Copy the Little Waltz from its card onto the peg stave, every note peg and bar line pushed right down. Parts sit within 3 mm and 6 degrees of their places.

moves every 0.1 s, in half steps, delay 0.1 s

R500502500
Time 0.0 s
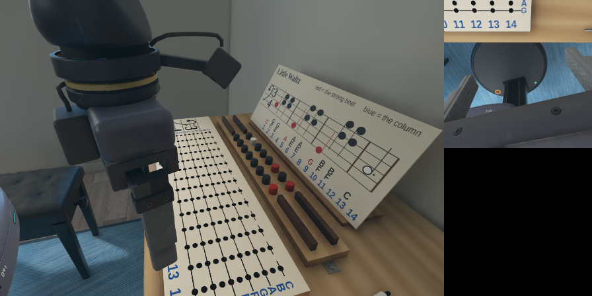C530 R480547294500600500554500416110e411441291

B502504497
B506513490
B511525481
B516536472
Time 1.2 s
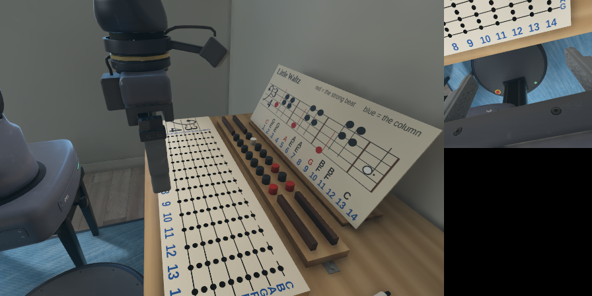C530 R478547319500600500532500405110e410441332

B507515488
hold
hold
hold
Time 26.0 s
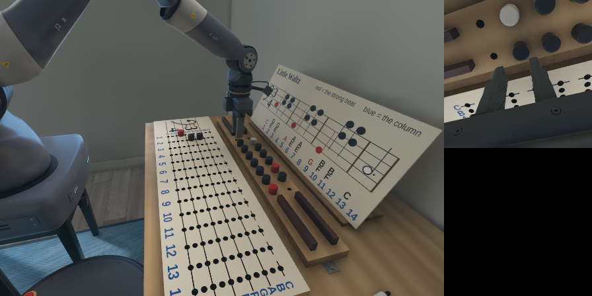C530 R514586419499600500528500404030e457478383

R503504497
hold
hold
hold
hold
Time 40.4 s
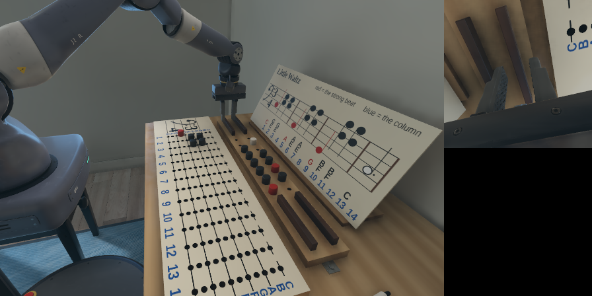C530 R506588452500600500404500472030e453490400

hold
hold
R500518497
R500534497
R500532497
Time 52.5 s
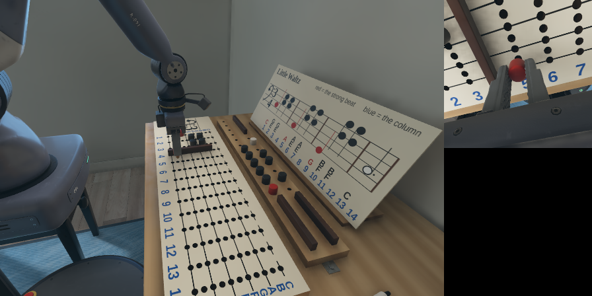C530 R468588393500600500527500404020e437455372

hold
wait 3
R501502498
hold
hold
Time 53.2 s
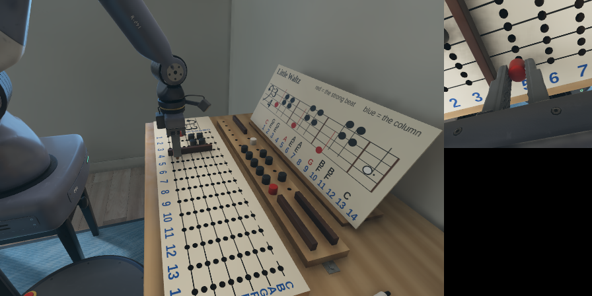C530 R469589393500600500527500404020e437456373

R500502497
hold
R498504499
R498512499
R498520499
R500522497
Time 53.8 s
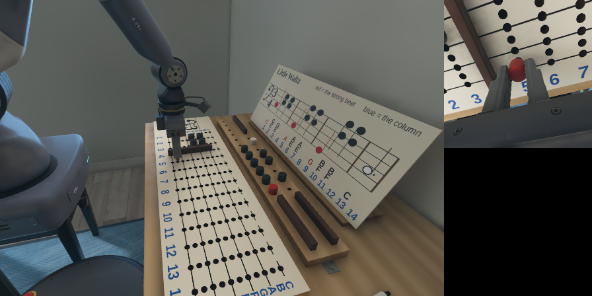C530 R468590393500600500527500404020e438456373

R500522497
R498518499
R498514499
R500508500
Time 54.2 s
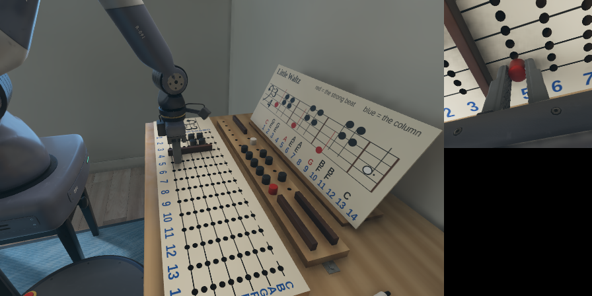C530 R468594393500600500527500404020e441459375

hold
hold
R500508500500500500510
hold
hold
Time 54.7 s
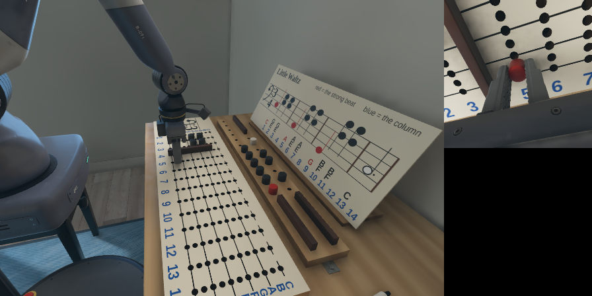C530 R468594393500600500527500404022e441459375

hold
R500500497
hold
hold
hold
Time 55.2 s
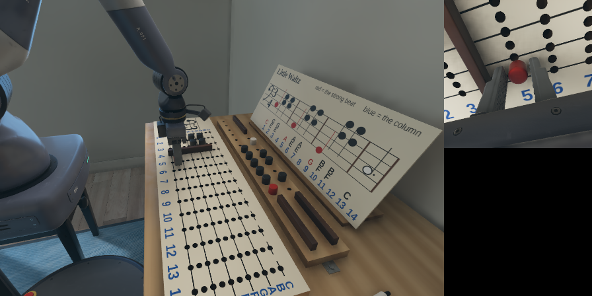C530 R469595393500600500527500404030e442460375

R498484499
R503468500
R516464503
R536470510
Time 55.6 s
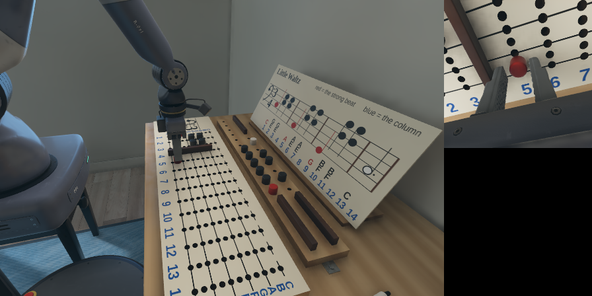C530 R469590393500600500527500404030e439457374

R562478517
R584486525
R597494528
R601500530
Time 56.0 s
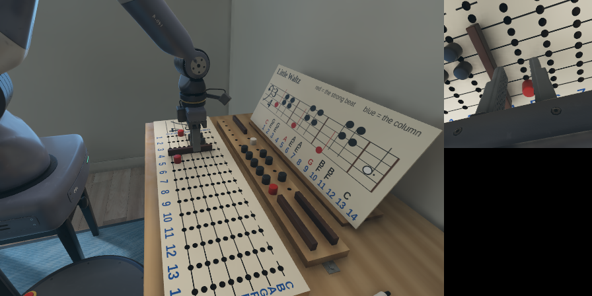C530 R484585398500600500527500404030e441458373

R604502529
R601502530
R593504527
R583508524
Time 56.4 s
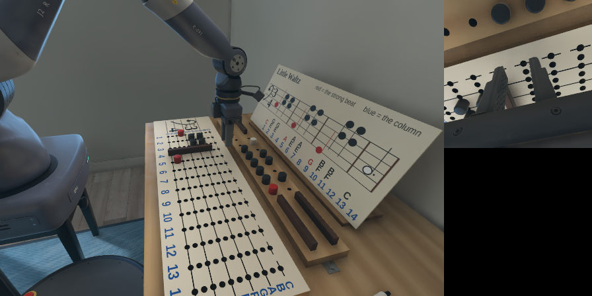C530 R507585405499600500527500404030e452468376

R561514515
R536516510
R517510504
R504504501
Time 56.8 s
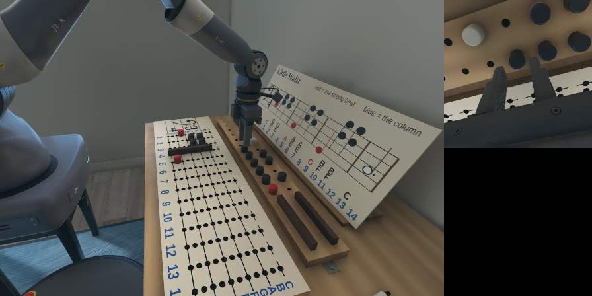C530 R518588409499600500527500404030e460477378

hold
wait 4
R497500497
hold
R498500499
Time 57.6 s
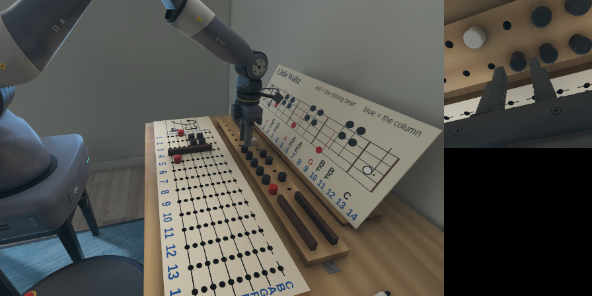C530 R519588409500600500527500404030e460478378

hold
R498504499
R498518499
R498532499
R500530497
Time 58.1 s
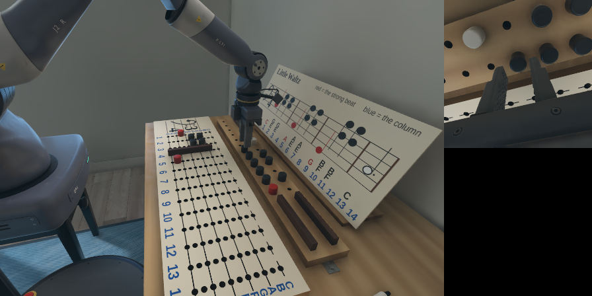C530 R518589409500600500527500404030e460479378

R500520497
hold
hold
R498500499500500500470
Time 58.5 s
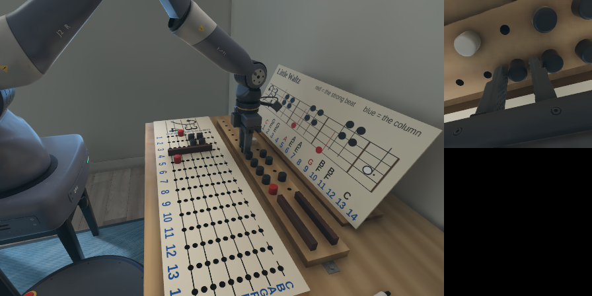C530 R519594408500600500527500404030e462481379

hold
hold
R498502499
hold
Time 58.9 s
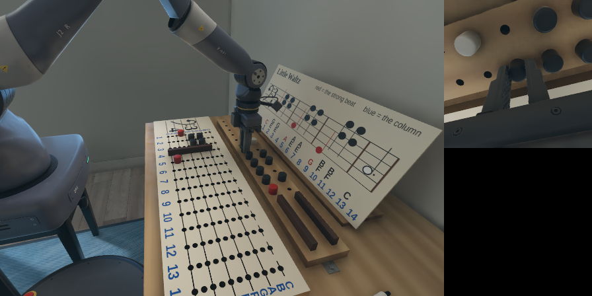C530 R519594408500600500527500404020e462481379

hold
R498484499
R498466499
R494454495
R485454490
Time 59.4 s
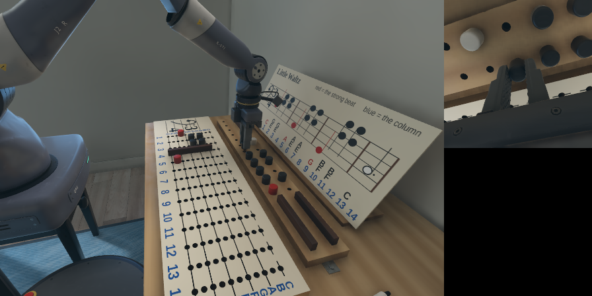C530 R518589408500600500527500404020e461479379

R469464478
R449478467
R434490457
R421498450
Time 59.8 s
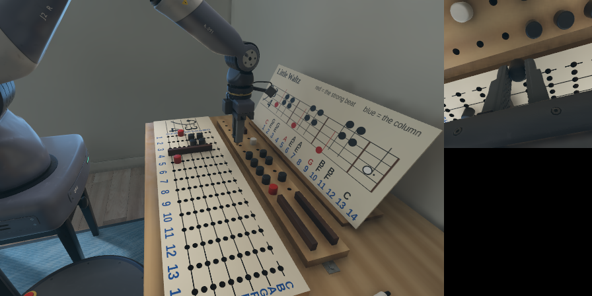C530 R510582403500600500527500404020e455470375

R418500448
R420502446
R430508453
R441514462
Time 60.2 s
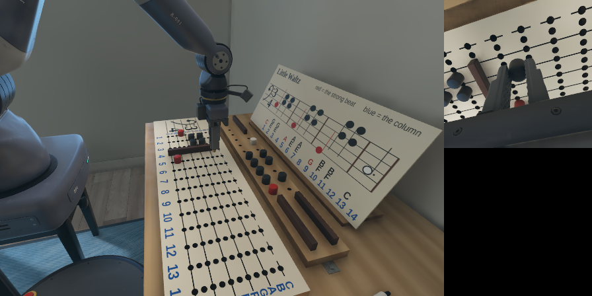C530 R493582392500600500527500404020e446460369

R461528474
R476540485
R490530494
hold
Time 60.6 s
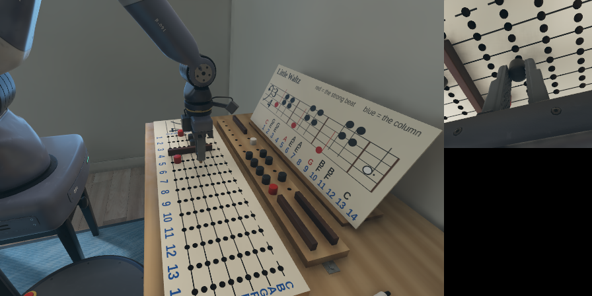C530 R486588387500600500527500404020e445459368

hold
R498500499
R498502499
R500510497
R500520497
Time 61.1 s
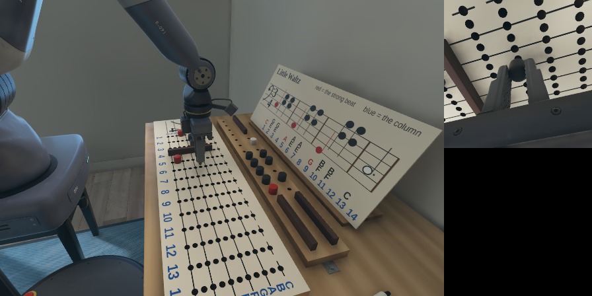C530 R486589387500600500527500404020e446460368

R500524500
R500522500
R498518499501498498500
R498514499
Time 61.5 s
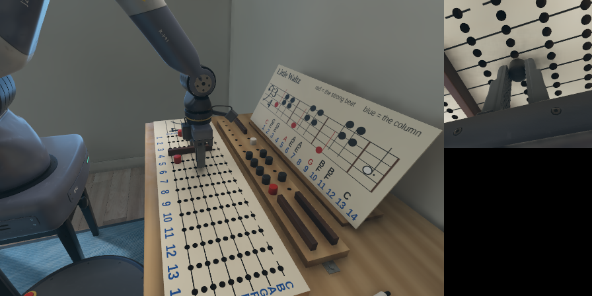C530 R486594387500600500527500404020e448462369

hold
hold
R498506499500500500510
hold
hold
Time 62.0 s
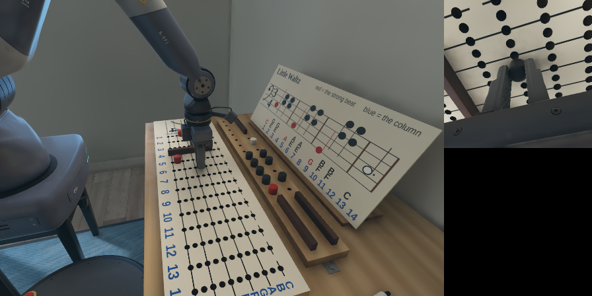C530 R486594387500600500528500404021e449463370

hold
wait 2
R500484497
R503468500
R515462505
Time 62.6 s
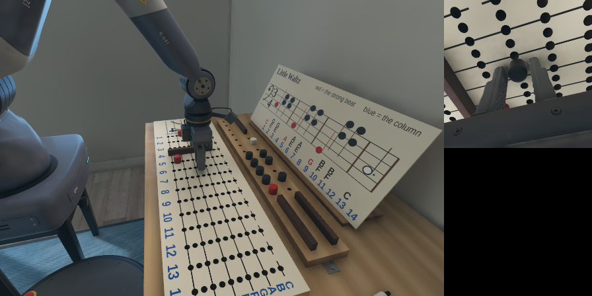C530 R486593387500600500528500404030e449462369

R533468510
R558478516
R577488524
R589496529
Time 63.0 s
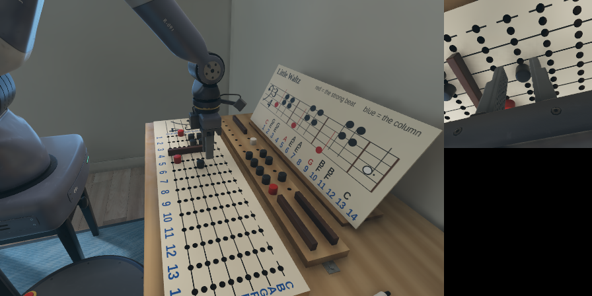C530 R493586389500600500528500404030e447461368

R591500529
R586504526
R577508524
R554514517
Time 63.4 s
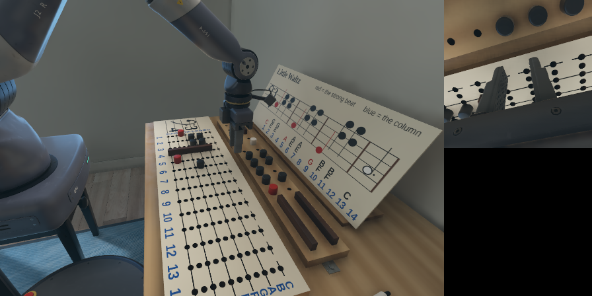C530 R513585396500600500528500404030e456470371

R533516510
R516510503
hold
hold
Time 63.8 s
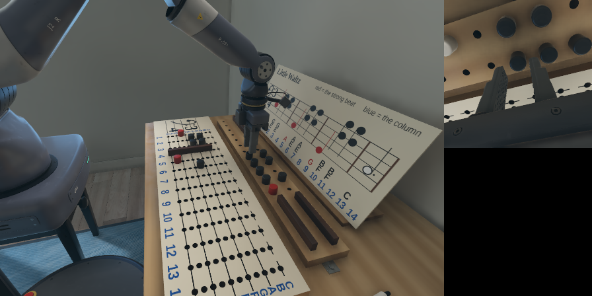C530 R521588399500600500528500404030e461477373

hold
R500518500
R498534499
R498532499
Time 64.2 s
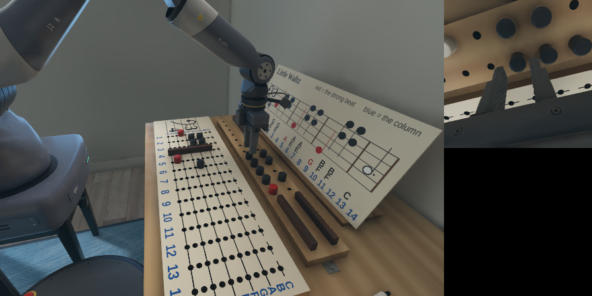C530 R521589399500600500528500404030e462477373

R498520499
hold
hold
R498500499500502500470
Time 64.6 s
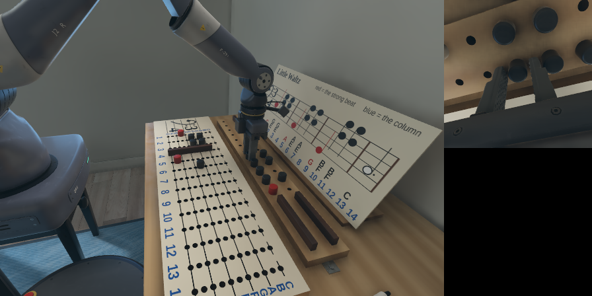C530 R521594399500600500528500404030e464480374

hold
hold
hold
hold
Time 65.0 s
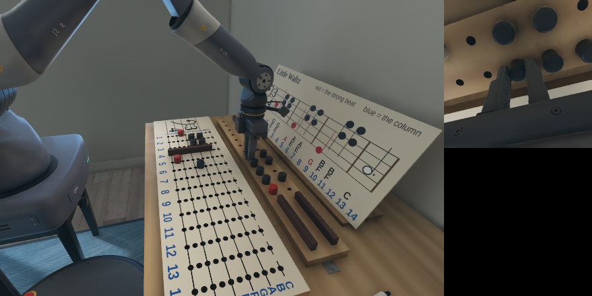C530 R521594399500600500527500404020e464480374

hold
R498484499
R498466499
R494456498
R485456495
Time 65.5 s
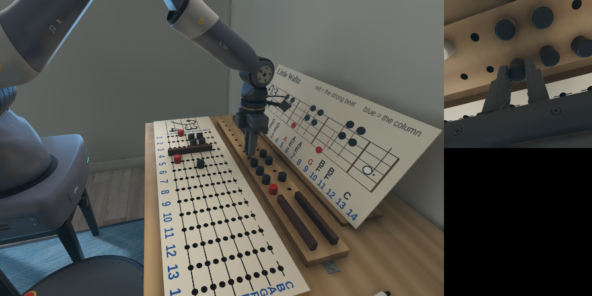C530 R521589399500600500527500404020e462478373

R466464487
R446478480
R432490475
R424498471
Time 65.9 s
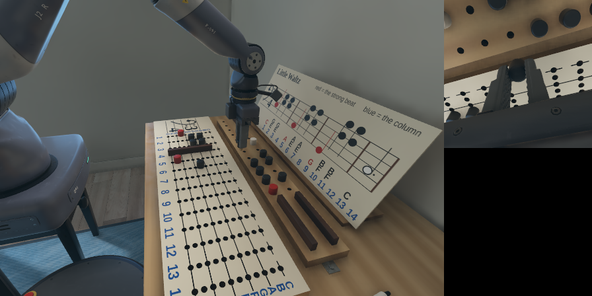C530 R513582396500600500527500404020e456469371

R426506473
R437516478
R459530486
R477538490
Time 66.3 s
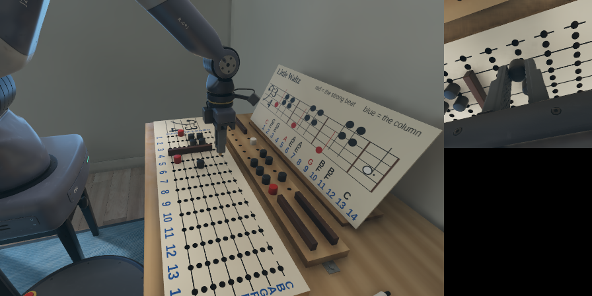C530 R498584391500600500527500404020e449462368

R490528494
R497510497
hold
hold
R498512499
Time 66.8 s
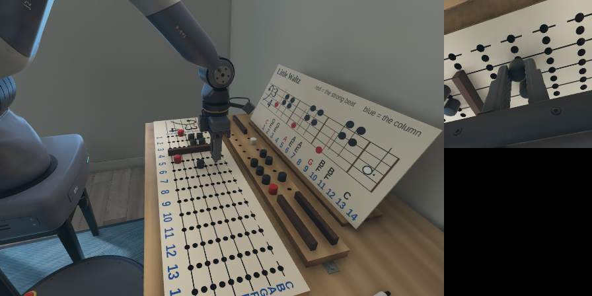C530 R497589390500600500527500404020e451464369

R498520499
R498524499
R500522500
R498518499
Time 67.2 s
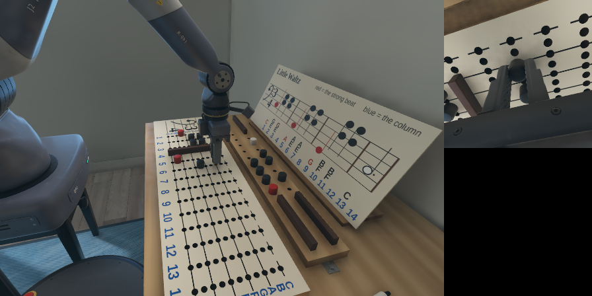C530 R496592390500600500527500404020e452466370

R498512499
R498508499
hold
hold
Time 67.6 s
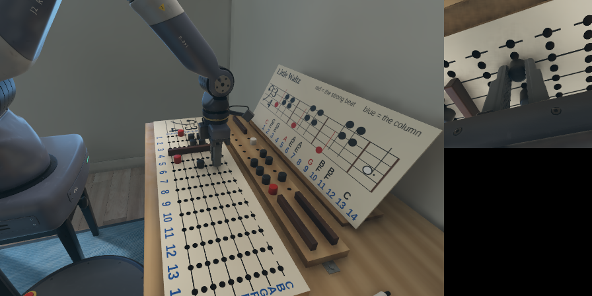C530 R497594390500600500527500404020e454467371

R498508499500498500510
hold
hold
hold
hold
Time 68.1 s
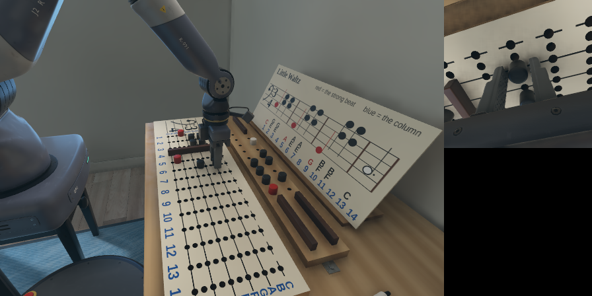C530 R497595390500600500528500404030e454467371

hold
R498482499
R503466500
R516462503
R533468510
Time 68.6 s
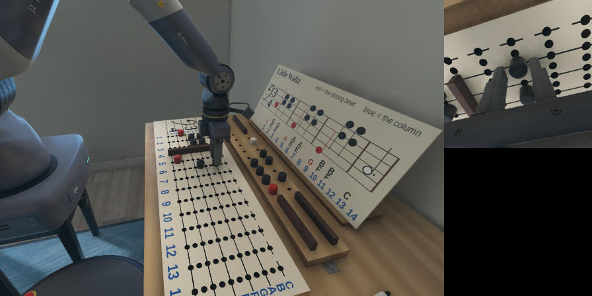C530 R497591390500600500528500404030e452465370

R558478518
R578486526
R588494526
R591500529
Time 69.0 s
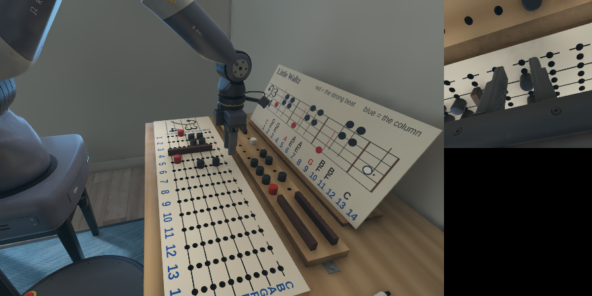C530 R509586394500600500528500404030e455468370

R587504528
R577508524
R555512516
R533516510
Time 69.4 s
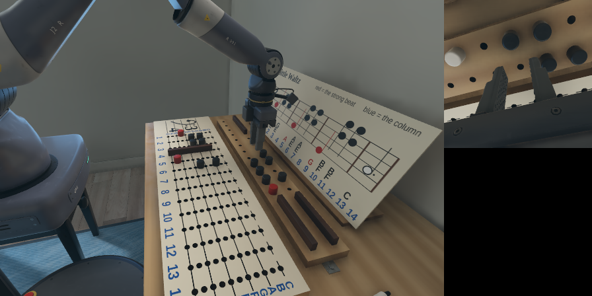C530 R528586400499600500528500404030e464480374

R517512504
hold
hold
hold
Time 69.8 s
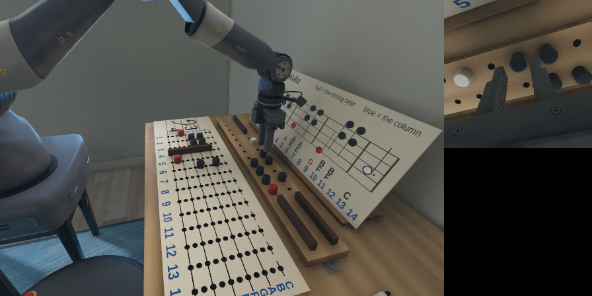C530 R533588402500600500528500404030e467485375

R498518499
R498532499501502498500
R498532499
R498518499
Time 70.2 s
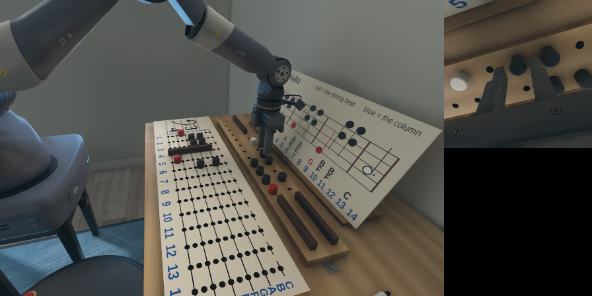C530 R532592402500600500527500404030e468487375

R498508499
hold
hold
R500500500500500500470
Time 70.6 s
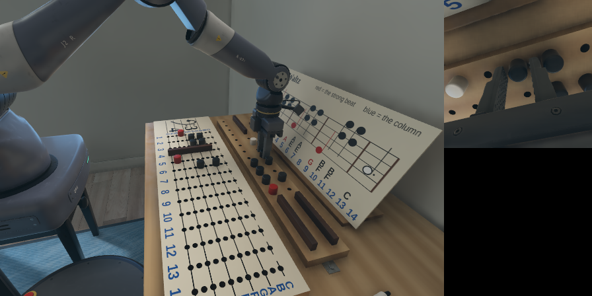C530 R532594402500600500527500404030e468488375

hold
R498502499
hold
hold
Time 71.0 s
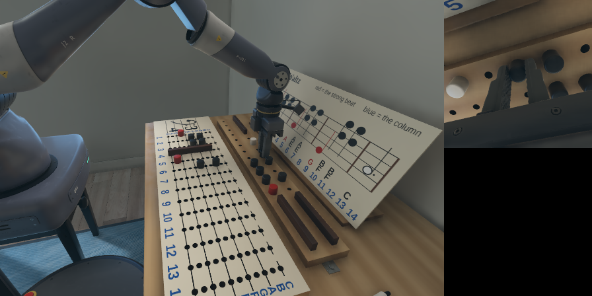C530 R532594402500600500527500404020e468488375

hold
R498484499
R497466497
R494454495
R485454490
R466464481
